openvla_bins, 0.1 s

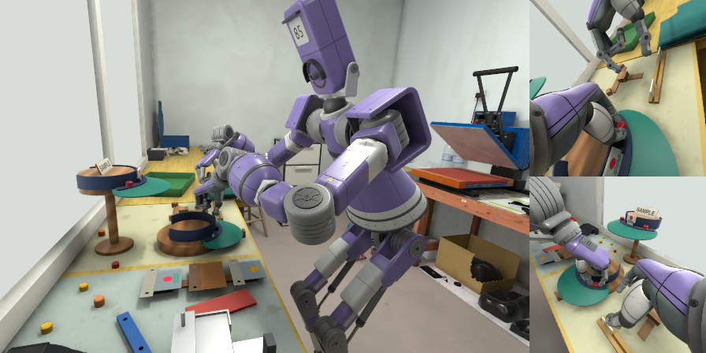R -175 36 942, 26 96 -8, -71 14 -69, 28, tips 15 17 124, 15 76 125, 6 43 74, -10 40 66. L -172 123 852, -6 97 25, 83 19 -52, 4, tips 16 -33 124, 16 -60 126, 7 -44 68, -10 -41 60. Base. Camera 379, 4 -97 -24

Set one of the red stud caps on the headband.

128 128 128 128 128 128 76 128 128 128 128 128 128 128 128 128 128 128 128 128 128 128 128 128 128 0 127 129 128 127 127 129 128 128 128 128 128 128 128 128 128
